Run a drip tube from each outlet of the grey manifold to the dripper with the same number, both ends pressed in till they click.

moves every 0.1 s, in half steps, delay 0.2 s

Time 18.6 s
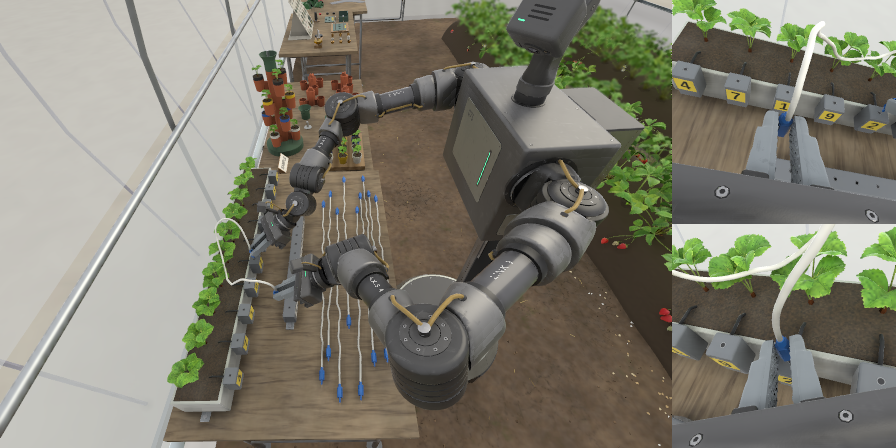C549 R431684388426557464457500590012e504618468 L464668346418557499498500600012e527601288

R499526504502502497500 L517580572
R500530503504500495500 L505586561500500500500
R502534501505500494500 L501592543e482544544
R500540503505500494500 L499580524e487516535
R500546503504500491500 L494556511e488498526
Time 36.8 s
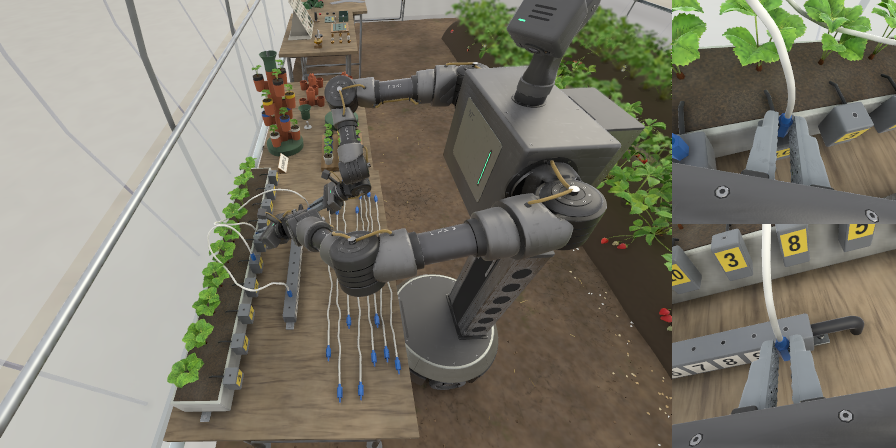C549 R470697445418558499499500600012e503611484 L431689410425558533540500592012e510621335

R502498501
hold
hold
R480504500e499490514 L501496498502500501511
R458506499501500498500e500482527
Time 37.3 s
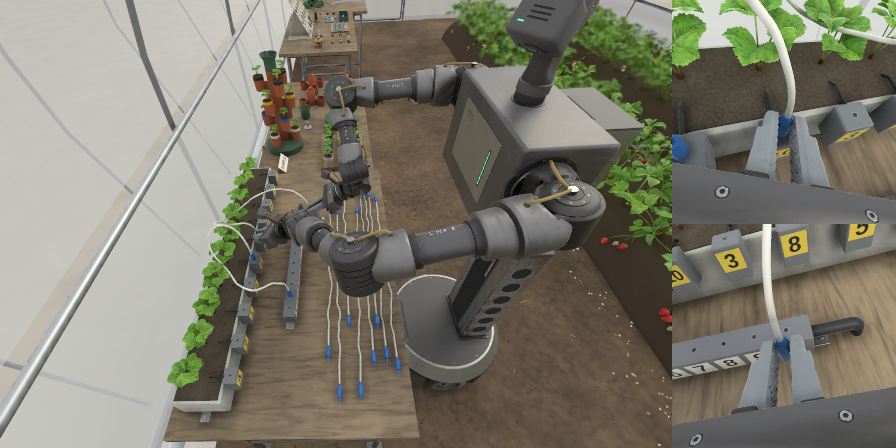C549 R470697445418558499499500600012e503611484 L431689410426558533540500591012e510621335

R448506499e500482530
R457504498e502490524
R471506499e503502520
R486508499e501508516
R496512499e502514511
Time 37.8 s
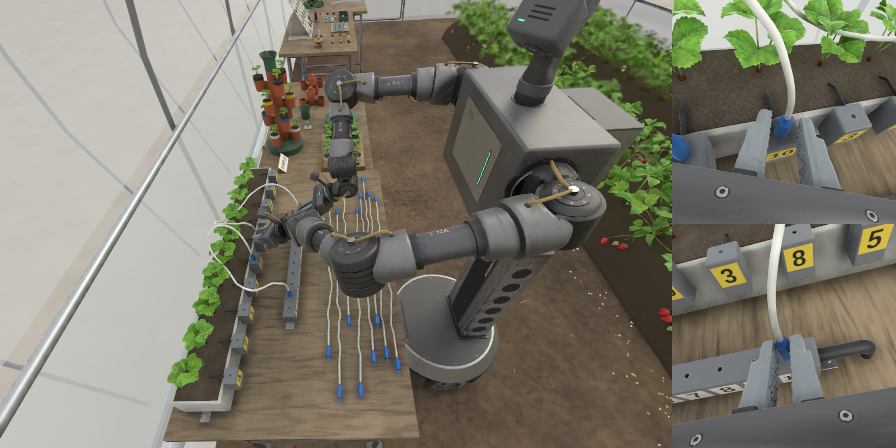C549 R460698444419558499499500600012e503609490 L431688410425557533540500591023e510621334

R498514499e503516510
R502520501e504520508
R502524501500500497500e502518507
R502528501499500494500e505520506
R502532501499500492500e504518508
